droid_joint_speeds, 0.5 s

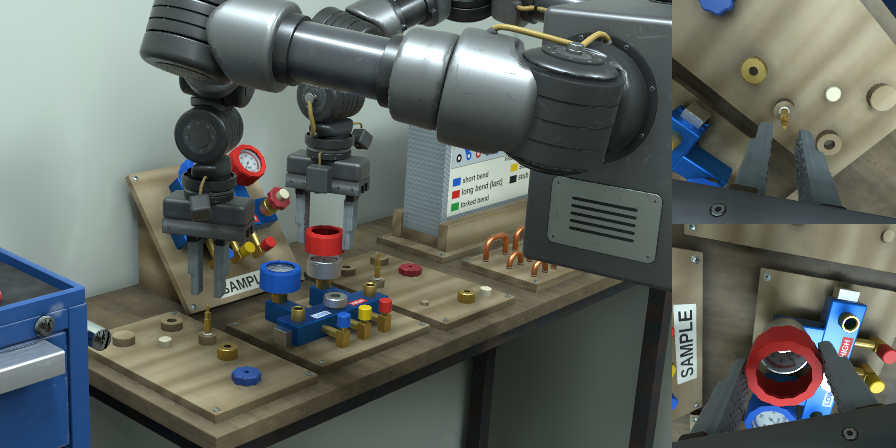R joints 103 1 -114 86 -67 14 72, 531 -32 106, 0 0 -100, -97 -23 0, 58. L joints 99 19 -115 87 -68 10 89, 570 179 80, 0 0 -100, 94 35 0, 21. Torso joints 677. Base. Camera -340 1237 595, 53 -79 -29, -82 -57 4

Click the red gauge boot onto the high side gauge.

[0.00, -0.02, -0.07, 0.00, 0.07, 0.01, 0.02, 0.58, 0.00, 0.00, 0.00, 0.00, 0.00, 0.00, 0.00, 0.81, 0.000, 0.000, 0.000, 0.000]
